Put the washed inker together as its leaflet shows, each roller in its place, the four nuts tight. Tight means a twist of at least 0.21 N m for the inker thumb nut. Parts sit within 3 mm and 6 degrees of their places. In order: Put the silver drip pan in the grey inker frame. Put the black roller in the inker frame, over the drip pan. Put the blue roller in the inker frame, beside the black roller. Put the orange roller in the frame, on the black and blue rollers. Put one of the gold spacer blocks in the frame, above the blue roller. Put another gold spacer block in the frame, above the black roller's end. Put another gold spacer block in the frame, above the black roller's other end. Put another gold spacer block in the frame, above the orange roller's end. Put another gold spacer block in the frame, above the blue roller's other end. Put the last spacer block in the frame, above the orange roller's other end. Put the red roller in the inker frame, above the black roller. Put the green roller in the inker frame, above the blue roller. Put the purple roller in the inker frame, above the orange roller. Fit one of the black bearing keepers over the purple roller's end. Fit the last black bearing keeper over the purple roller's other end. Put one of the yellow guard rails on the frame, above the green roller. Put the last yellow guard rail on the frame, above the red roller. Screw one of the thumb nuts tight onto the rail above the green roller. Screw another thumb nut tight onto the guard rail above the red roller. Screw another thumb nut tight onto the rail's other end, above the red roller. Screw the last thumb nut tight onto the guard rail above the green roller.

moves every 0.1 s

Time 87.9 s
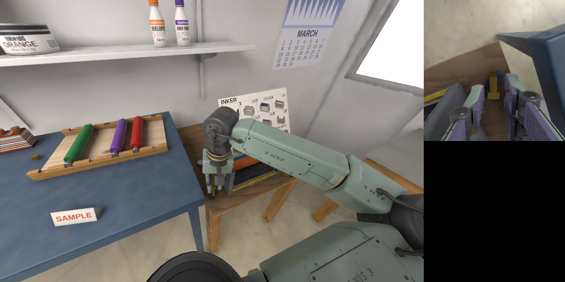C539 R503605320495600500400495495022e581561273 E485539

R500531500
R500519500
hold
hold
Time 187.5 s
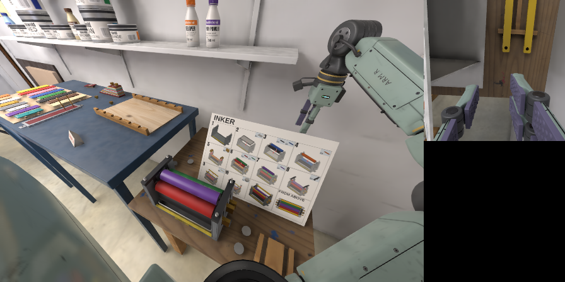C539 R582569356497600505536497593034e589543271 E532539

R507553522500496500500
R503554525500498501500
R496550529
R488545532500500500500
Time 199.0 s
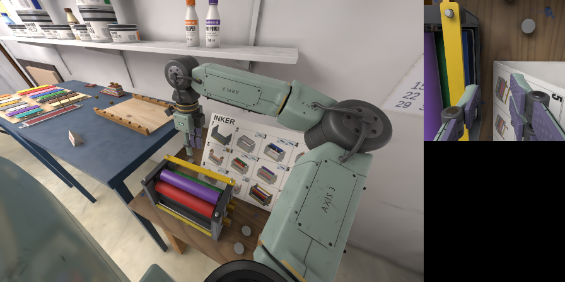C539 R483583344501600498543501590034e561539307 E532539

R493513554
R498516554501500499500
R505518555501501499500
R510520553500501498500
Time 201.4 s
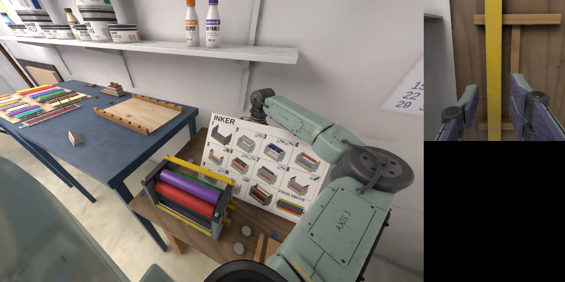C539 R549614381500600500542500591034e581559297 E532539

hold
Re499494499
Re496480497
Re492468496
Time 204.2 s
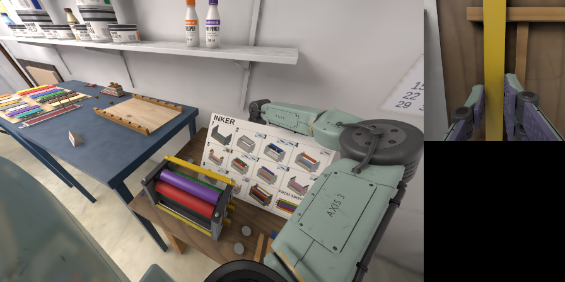C539 R549625381500600500542500591020e574543297 E532539

R500490500e503502498
R499478500e505504496
R500466499e507507496
R501460499e507510497
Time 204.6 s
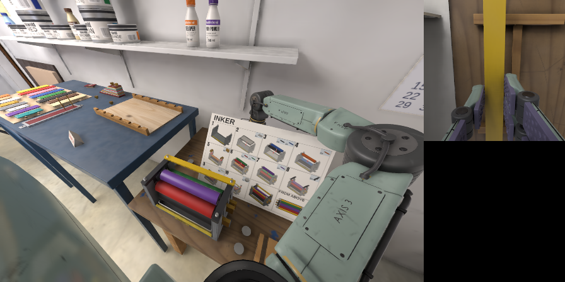C539 R549614381500600500542499591020e576545295 E532539

R505466497500500501500e508509495
R510476493e510509491
R521484485501499502500e516505480
R531488477502499502500e520501469
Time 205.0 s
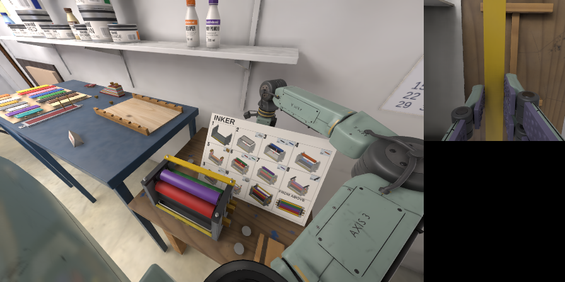C539 R553605377499600501541499591020e581548290 E532539

R538487472503499503500e521498461
R539484471503499504500
R537476472502499503500
R533467473501499502500
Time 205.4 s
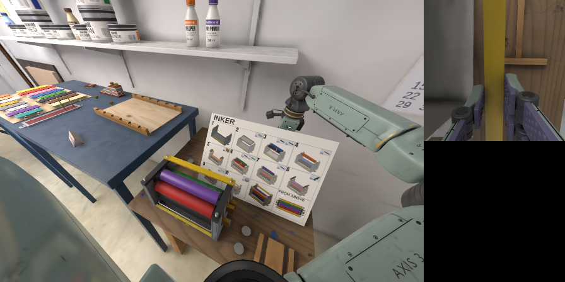C539 R571595364494600506540497592020e589547273 E532539

R523457478501499501500
R512450484
R502446488
R494445490
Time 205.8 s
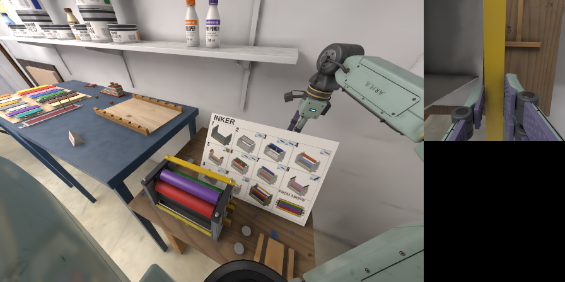C539 R576577357493599507539496592020e588539266 E532539

R485447490500500499500e490484504
R477451488499499498500e491487504
R468464484e490483499
R459475480498500498500e491483494
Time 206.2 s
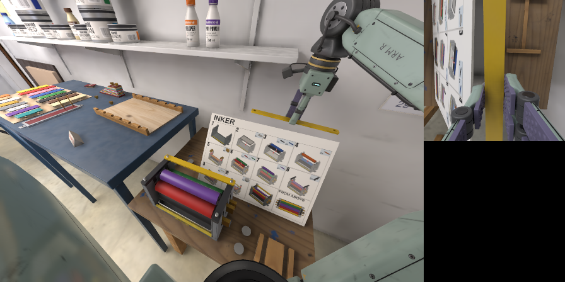C539 R565555351495600506538496592020e584532266 E532539

R452489476e499497496
R451500474498501499500e503502496
R451508473
R451511473498501500500
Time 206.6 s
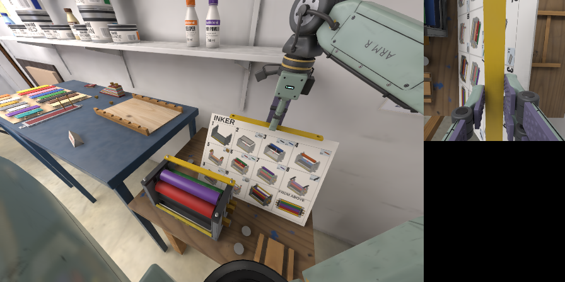C539 R544556339498600505539496592020e584530263 E532539

R450514472498501500500e503507502
R451515472498502501500e503508506
R453516473e500503506
R452516473498501500500e500505514
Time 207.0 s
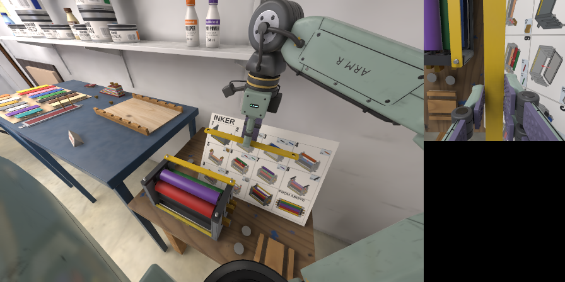C539 R524562327498600503541498591020e584531264 E532539

R451517473499501500500e498505520
R452518474499501501500e496507526
R451518475498501501500e493509534
R450518475498501500500e487507539
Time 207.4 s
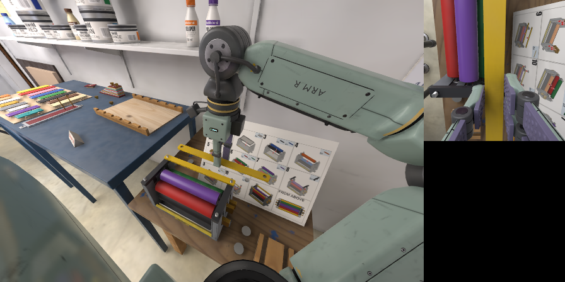C539 R503569316499600502543499590020e582533274 E532539

R450519476e482507543
R450520477e477507546
R452521479499500501500e473507546
R456521481499500500500e470509546
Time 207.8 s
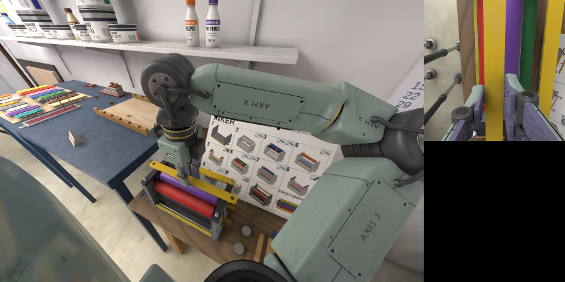C539 R483578307500600501543499590020e572535293 E532539

R469519486499500500500e477510534
R481517491e485511523
R491510496e494509513
hold
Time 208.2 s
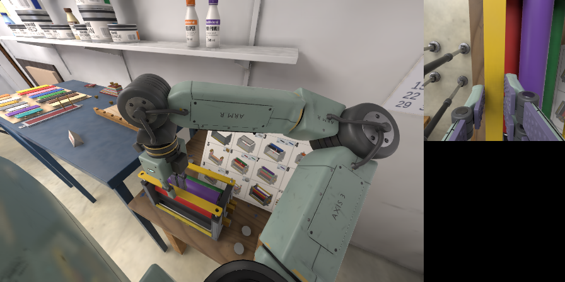C539 R476583303500600500543500590020e564538304 E532539

hold
hold
R500501501
R500503501
R500506500
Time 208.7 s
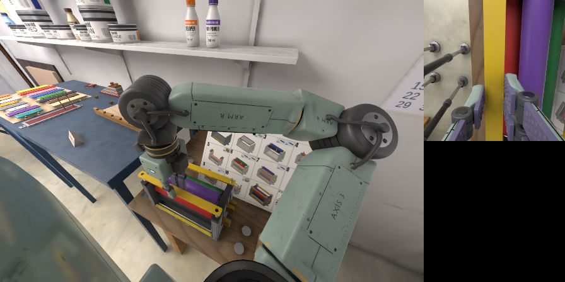C539 R476584304500600500543500590020e565539304 E532539

R500508500
R501508500
R500508500
R500508500
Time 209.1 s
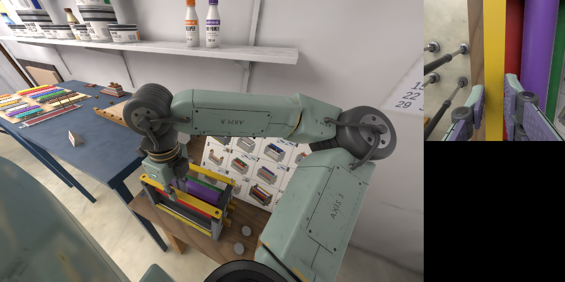C539 R476587303500600500543500590020e565540304 E532539

R500508500
R500505500
hold
hold
R500500500
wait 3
R500500500500500500524
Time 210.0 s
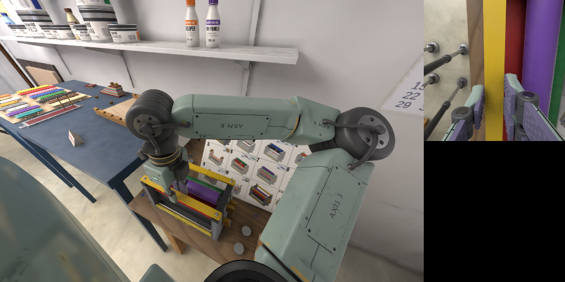C539 R476589303500600500543500590020e565541305 E532539

R500501500
hold
hold
hold
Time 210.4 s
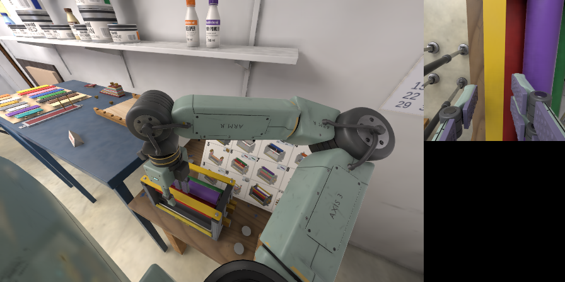C539 R476590303500600500543500590041e565541305 E532539

hold
R500496500
R500487501
R500480504500497500500
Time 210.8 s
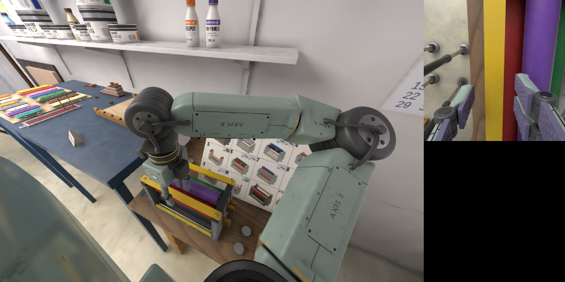C539 R476587304500600500543500590044e565540304 E532539

R500479512500491500500
R499484524500483500500
R499491540500473500500
R498496552500464499500e487521522
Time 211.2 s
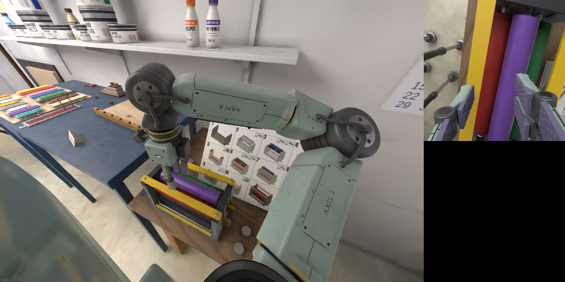C539 R476580314499600500520500598044e563544309 E532539

R498498559500458499500e487510515
R499499561500457500500e488500509
R499502558501459500500e488503510
R499511554502463500500e488504510
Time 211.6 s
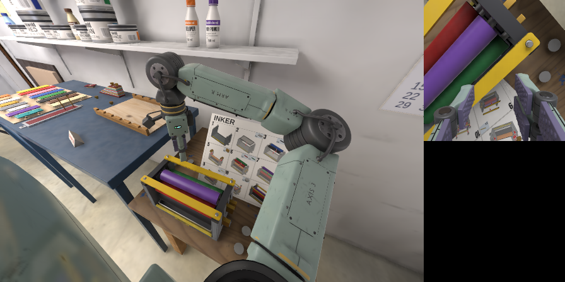C539 R475580339500600499460501592044e557547315 E532539

R499526545502469500500e493511509
R500538537501474500500e497510506
R499547532501477500500e498515507
R499551532501478500500e498523509
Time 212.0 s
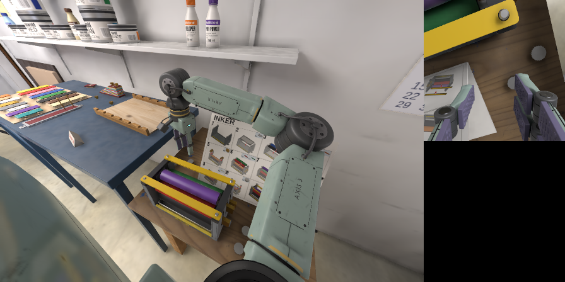C539 R474595356501600499426501568044e554552318 E532539

R499550530501479501500
R499545527501481501500
R500533520502486500500
R499520512502491500500
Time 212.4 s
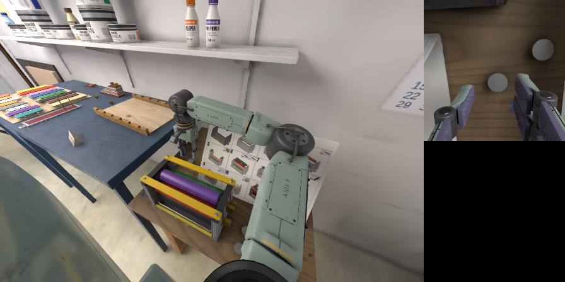C539 R474613366500600499411501546044e552563322 E532539

R500509505
hold
R500500500
hold
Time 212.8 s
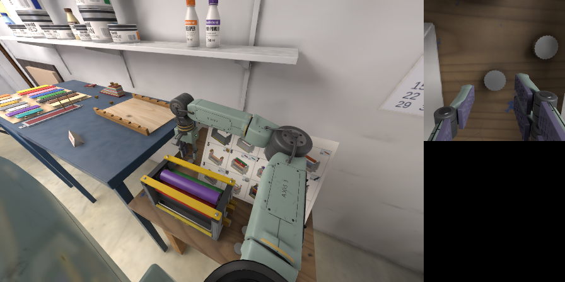C539 R474615368500600500410500543044e552564323 E532539

R499502500
R500508500
R500515499
R500521499
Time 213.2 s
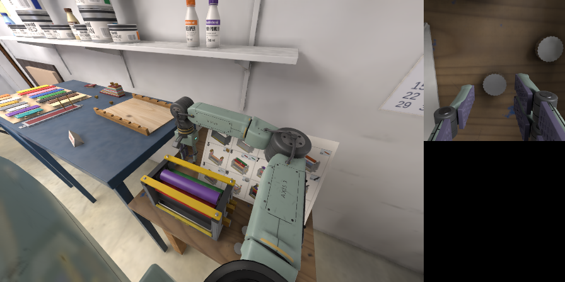C539 R474620368500600500410500543044e552566323 E532539

R500522500
R500518500
R500511500
R500505500
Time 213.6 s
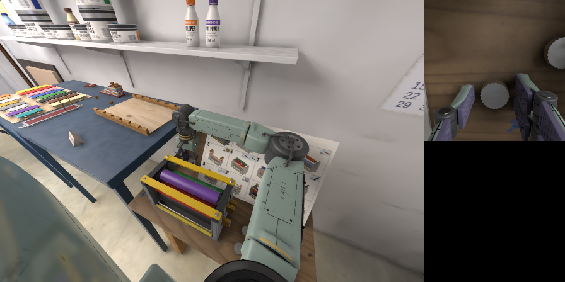C539 R474626368500600500410500543044e552569323 E532539

hold
hold
hold
R500500500500500500460
R500500500500500500460
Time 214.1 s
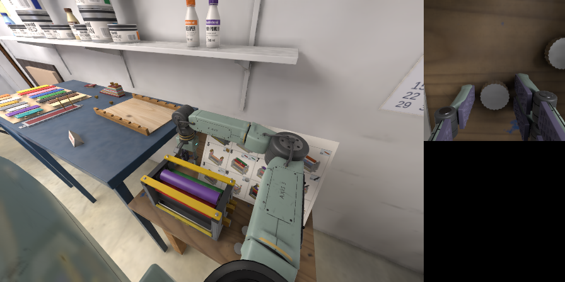C539 R474626368500600500410500543041e553569323 E532539

R500500500500500500460
R500500500500500500462
hold
hold
